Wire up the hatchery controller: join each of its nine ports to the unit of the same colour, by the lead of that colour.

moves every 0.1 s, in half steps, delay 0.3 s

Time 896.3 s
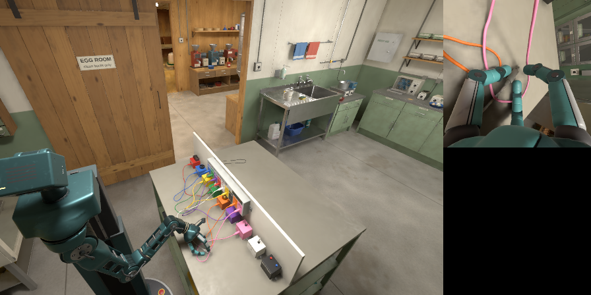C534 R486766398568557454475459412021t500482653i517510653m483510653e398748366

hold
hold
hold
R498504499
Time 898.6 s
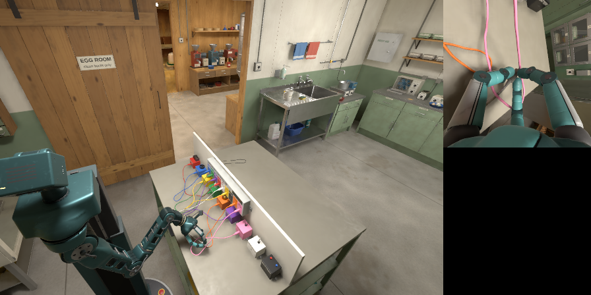C534 R484749400569557456478459412009t500486652i508505650m487507653e402746370

R551490468500464500500
R553492469500462500500
R556492474500462500500
R558496481500462500500
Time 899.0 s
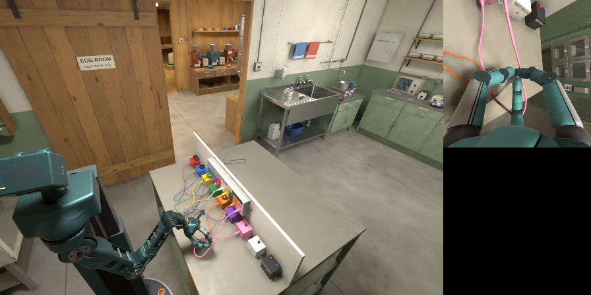C534 R493744395577557472497459409009t500486652i508505650m487507653e407746366

R561502494500462500500
R564504505500462500500
R566506512500462500500
R566508515500462500500
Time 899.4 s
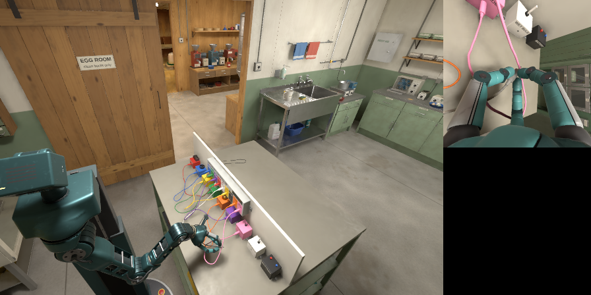C534 R505743391582557494522459412009t500486652i508505650m487507653e415743361

R568508516500462500500
R568508516500464500500
R564508515500466500500
R558506512500468500500
